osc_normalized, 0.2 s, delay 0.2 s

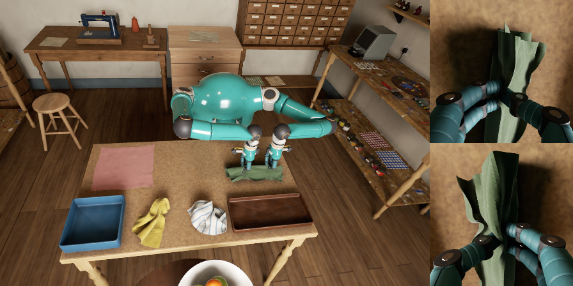R 402 58 57, -2 0 -100, -100 1 2, 0, tips 0 -6 143, 12 7 145, -12 6 145. L 405 183 59, -2 -1 -100, 100 0 -2, 0, tips 0 5 142, 12 -6 145, -12 -5 144. Base. Camera 1192 -266 1000, -71 14 -69, 13 99 7

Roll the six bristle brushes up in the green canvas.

[0.005, 0.001, 0.014, 0.000, 0.000, 0.000, 1.00, 0.000, 0.000, 0.000, 0.000, 0.000, 0.000, 0.000, 0.000, 0.000, 0.005, -0.001, 0.013, 0.000, 0.000, 0.000, 1.00, 0.000, 0.000, 0.000, 0.000, 0.000, 0.000, 0.000, 0.000, 0.000, 0.000, 0.000, 0.000]
